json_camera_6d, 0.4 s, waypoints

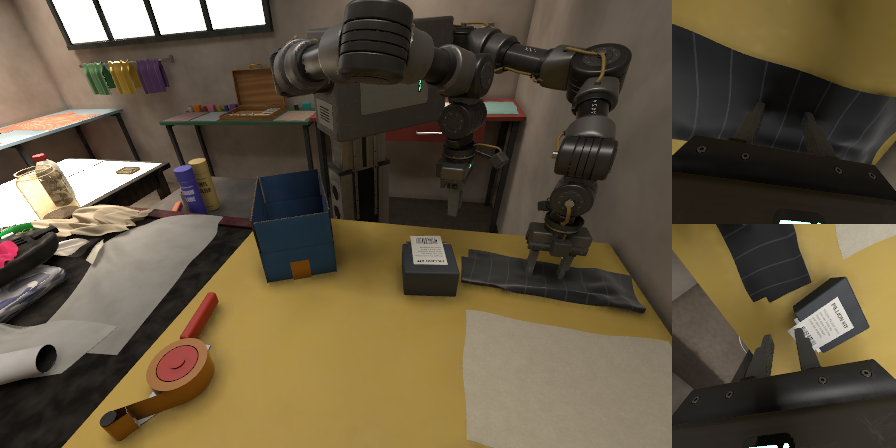R 284 -42 749, 13 84 53, -52 51 -69, 30. L 503 112 755, 8 83 55, 94 12 -32, 52. Base. Camera 1366, -8 -84 -54
{"right": {"position": [0.284, -0.042, 0.749], "rotation": [0.846, 0.186, -0.499, -0.517, 0.512, -0.686], "gripper": 0.030}, "left": {"position": [0.503, 0.112, 0.755], "rotation": [0.336, -0.541, 0.771, 0.938, 0.120, -0.325], "gripper": 0.052}, "base": [0.000, 0.000, 0.000]}

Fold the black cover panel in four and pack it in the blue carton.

{"right": {"position": [0.284, -0.042, 0.749], "rotation": [0.846, 0.187, -0.499, -0.517, 0.512, -0.686], "gripper": 0.030}, "left": {"position": [0.503, 0.120, 0.760], "rotation": [0.337, -0.541, 0.771, 0.938, 0.120, -0.325], "gripper": 0.052}, "base": [0.000, 0.000, 0.000]}
